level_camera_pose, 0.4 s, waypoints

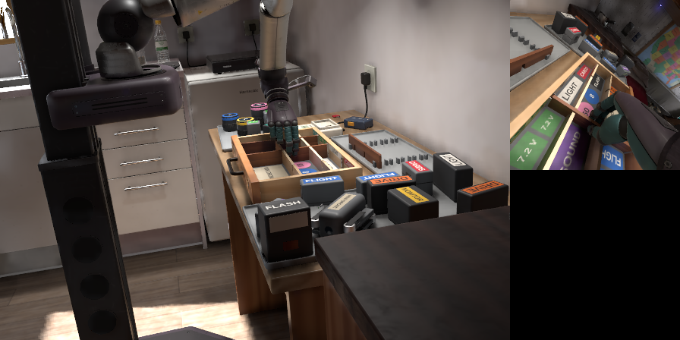R 57 396 1336, 0 100 -9, 12 -9 -99, 0, tips 15 39 124, 23 54 125, 6 55 125, -10 43 56, -22 42 51. Base. Camera 1195, -3 31 95, 100 10 0
R514599584500600491512491401000t500500500i500500500m500500500r500500500l500500500 B500500500

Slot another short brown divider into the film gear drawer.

R515599584500600491512491401005t500497500i500503500m499503500
